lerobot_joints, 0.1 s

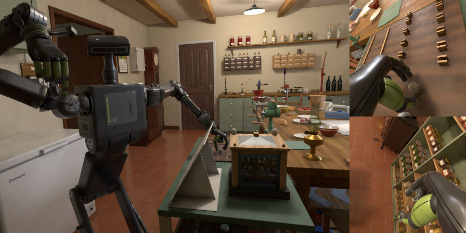R joints 10 117 25 109 112 -78 29, 373 -357 488, 0 0 -100, 100 0 0, 22, tips 15 21 124, 15 72 125, 6 43 74, -10 40 66, -21 39 60. L joints 75 116 -118 109 29 -38 94, 199 640 47, 0 0 -100, -49 -87 0, 36, tips 15 -21 124, 24 -72 125, 6 -72 125, -10 -41 65, -21 -39 60. Torso joints 435. Base. Camera 1015 -582 514, -70 70 -17, 71 70 -4
{"right_j1.pos": 10.2, "right_j2.pos": 117.2, "right_j3.pos": 25.3, "right_j4.pos": 109.4, "right_j5.pos": 111.8, "right_j6.pos": -78.5, "right_j7.pos": 29.3, "right_grip.pos": 23, "right_thumb_x.pos": 14.6, "right_thumb_y.pos": 21.1, "right_thumb_z.pos": 124.2, "right_index_x.pos": 15.2, "right_index_y.pos": 72.0, "right_index_z.pos": 125.1, "right_middle_x.pos": 6.0, "right_middle_y.pos": 43.5, "right_middle_z.pos": 74.4, "right_ring_x.pos": -10.0, "right_ring_y.pos": 40.1, "right_ring_z.pos": 65.9, "right_little_x.pos": -21.3, "right_little_y.pos": 39.3, "right_little_z.pos": 59.5, "left_j1.pos": 75.5, "left_j2.pos": 116.0, "left_j3.pos": -118.0, "left_j4.pos": 108.5, "left_j5.pos": 29.2, "left_j6.pos": -38.1, "left_j7.pos": 94.0, "left_grip.pos": 37, "left_thumb_x.pos": 14.9, "left_thumb_y.pos": -21.3, "left_thumb_z.pos": 124.0, "left_index_x.pos": 23.7, "left_index_y.pos": -72.4, "left_index_z.pos": 125.3, "left_middle_x.pos": 6.4, "left_middle_y.pos": -72.0, "left_middle_z.pos": 125.4, "left_ring_x.pos": -9.6, "left_ring_y.pos": -40.7, "left_ring_z.pos": 65.4, "left_little_x.pos": -21.2, "left_little_y.pos": -39.3, "left_little_z.pos": 59.6, "t1.pos": 435.2, "forward.pos": 0.0, "left.pos": 0.0, "turn_left.pos": 0.0}

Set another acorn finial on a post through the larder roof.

{"right_j1.pos": 10.2, "right_j2.pos": 117.2, "right_j3.pos": 25.3, "right_j4.pos": 109.4, "right_j5.pos": 111.8, "right_j6.pos": -78.5, "right_j7.pos": 29.3, "right_grip.pos": 22, "right_thumb_x.pos": 14.8, "right_thumb_y.pos": 21.0, "right_thumb_z.pos": 124.2, "right_index_x.pos": 15.0, "right_index_y.pos": 72.2, "right_index_z.pos": 125.1, "right_middle_x.pos": 6.0, "right_middle_y.pos": 43.5, "right_middle_z.pos": 74.5, "right_ring_x.pos": -10.1, "right_ring_y.pos": 40.1, "right_ring_z.pos": 65.9, "right_little_x.pos": -21.0, "right_little_y.pos": 39.3, "right_little_z.pos": 59.7, "left_j1.pos": 77.4, "left_j2.pos": 114.1, "left_j3.pos": -122.1, "left_j4.pos": 106.6, "left_j5.pos": 25.8, "left_j6.pos": -37.2, "left_j7.pos": 97.6, "left_grip.pos": 37, "left_thumb_x.pos": 14.9, "left_thumb_y.pos": -21.4, "left_thumb_z.pos": 124.0, "left_index_x.pos": 23.7, "left_index_y.pos": -71.7, "left_index_z.pos": 125.1, "left_middle_x.pos": 6.5, "left_middle_y.pos": -72.0, "left_middle_z.pos": 125.1, "left_ring_x.pos": -9.7, "left_ring_y.pos": -40.7, "left_ring_z.pos": 65.3, "left_little_x.pos": -21.0, "left_little_y.pos": -39.4, "left_little_z.pos": 59.7, "t1.pos": 435.2, "forward.pos": -0.2, "left.pos": 0.2, "turn_left.pos": 0.0}
